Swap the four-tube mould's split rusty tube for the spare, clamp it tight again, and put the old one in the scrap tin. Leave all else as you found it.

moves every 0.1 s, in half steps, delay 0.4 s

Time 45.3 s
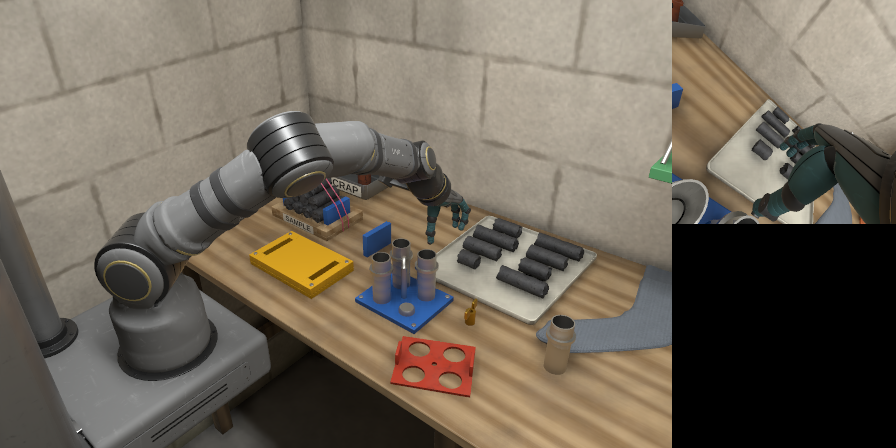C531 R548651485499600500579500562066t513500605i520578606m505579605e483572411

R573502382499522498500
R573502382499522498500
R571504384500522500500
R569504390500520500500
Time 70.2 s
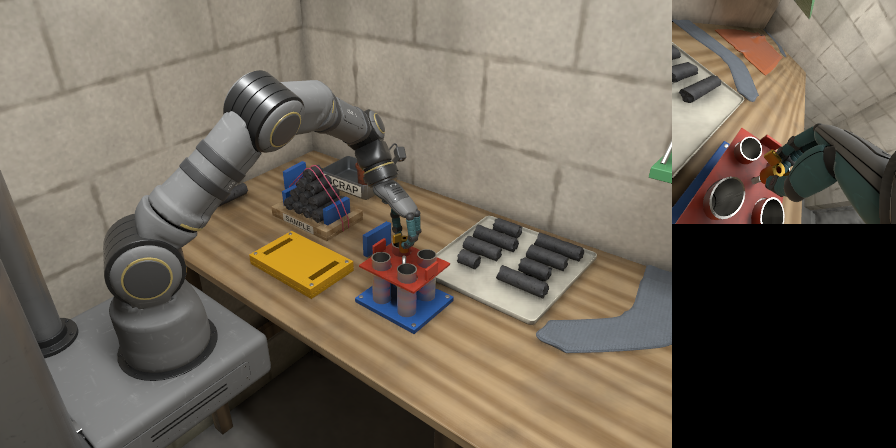C531 R525647475500600500553500415011t513525604i520549605m506549605e474566435

R499516498503500497500
R499520498
R502518499
R502518499
R500516500
R500516500
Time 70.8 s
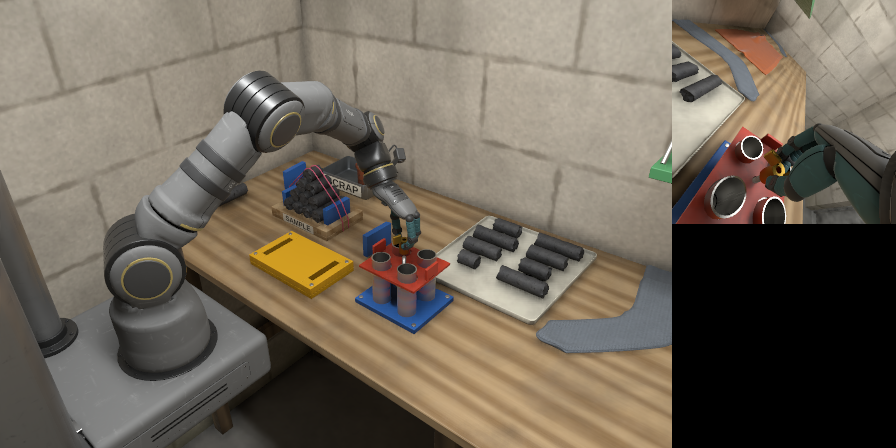C531 R525648475501600500553500415011t513525604i520549605m506549605e474566435

R500514500
R500510500e507508499
hold
R500502500
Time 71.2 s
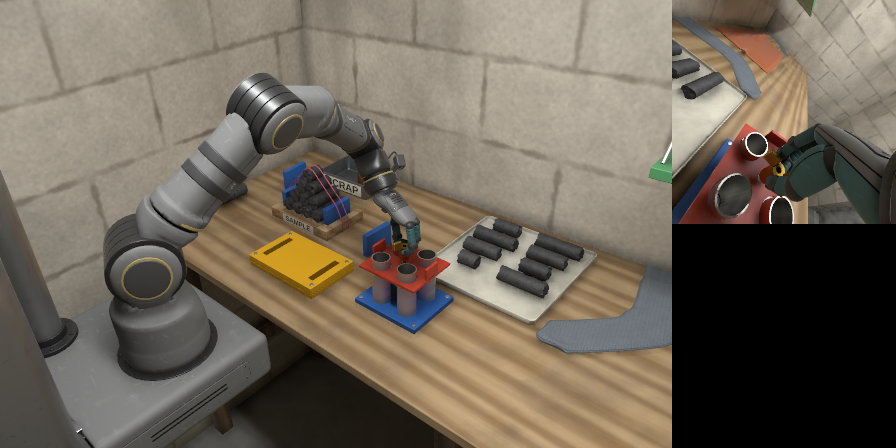C531 R525651475501600501553500415011t513525604i520549605m506549605e474567436

Rt501512496i498493497m499496498
Rt502513496i498492497m499495498
Rt501510497i499494498m500496498
Rt501503500i500498500m500499500
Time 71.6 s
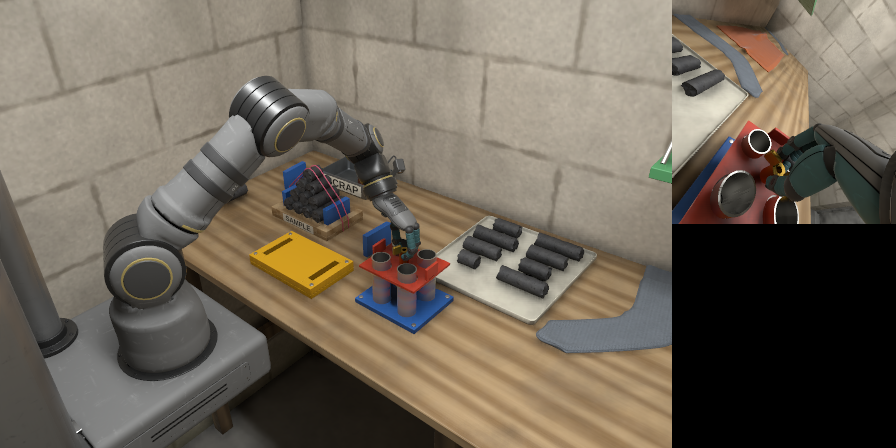C531 R525653475501600501553500415011t513525604i520549606m506549605e475568436

Rt500499500i500501500m501501500
Rt500498500i500501500m500502500
Rt500498500i500502500m500502500
Rt500497500i500502500m500503500
Rt500495500i500507500m500507500
Rt500490500i500512500m500512500
Rt500486500i500516500m500516500
Rt500489500m500513500
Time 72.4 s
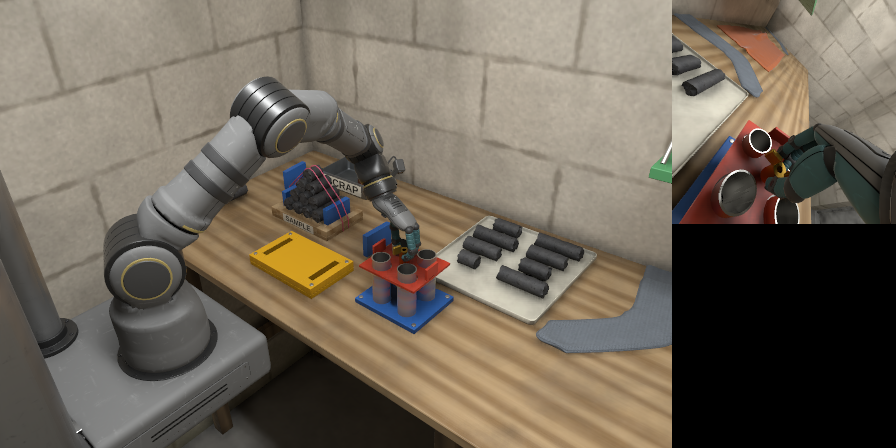C531 R525653475501600501553500415016t512523604i521552606m505551605e475568435

Rt500494500m500511500
Rm500509501
Rm500508501
hold
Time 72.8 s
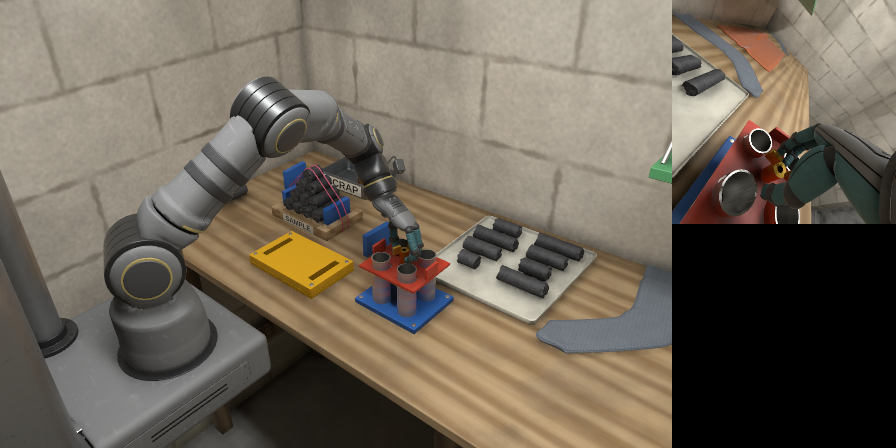C531 R525653476501600501553500415039t512512605i521565606m506562605e475568436

R504498499
R517486496500500503500
R533476493498498504500
R551476488498490504500m500498500
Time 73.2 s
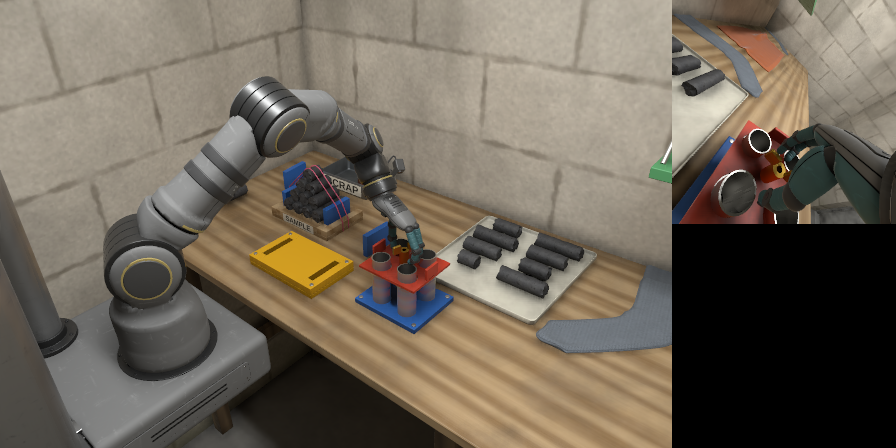C531 R525653475501600501553500415048t512509605i521569606m506570605e475568436

R560486480500480503500m500496500
R553496463500474500500
R532498449500470500500
R497498442500470500500t501503500
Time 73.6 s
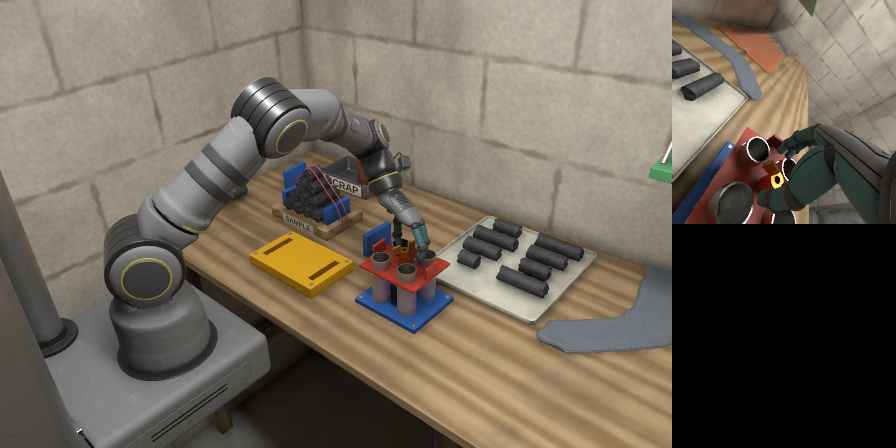C531 R528651475500600500553500415050t512509605i521569606m506574605e476569435

R465498453500468500500t500504500e467448452
R443498483500468500500t499504500
R438500516500468500500t498503500
R454500550500470500500t497501500
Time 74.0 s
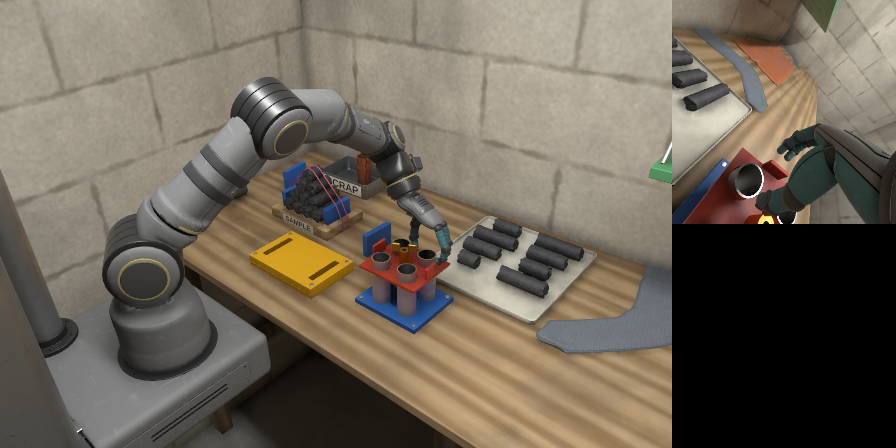C531 R536650468499600500566501425051t513506605i521569606m506570605e476567431

R477500572500470500500
R514502575500470500500t498497500
R546502563501470502500t500496500
R569500531501470502500t501496500
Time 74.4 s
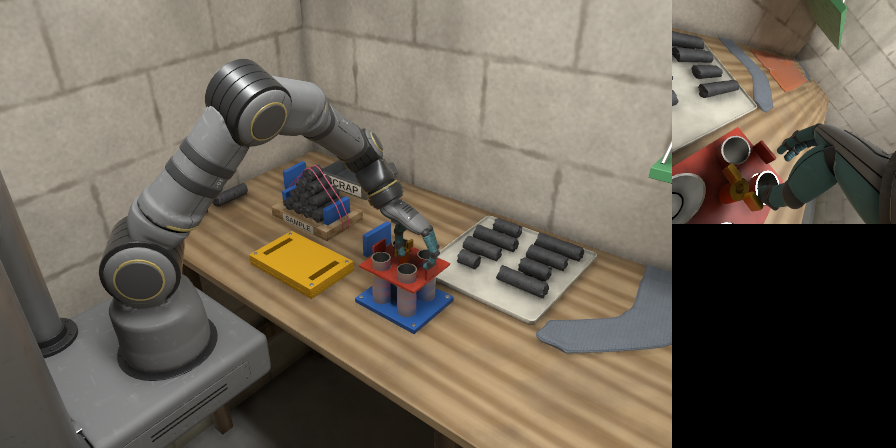C531 R527650466499600500579500438045t514512605i521569606m506570605e470559425

R575500499502470499500t503497500e526518481
R558500463502470499500
R533500443502470499500t503502500
R493500440502470499500
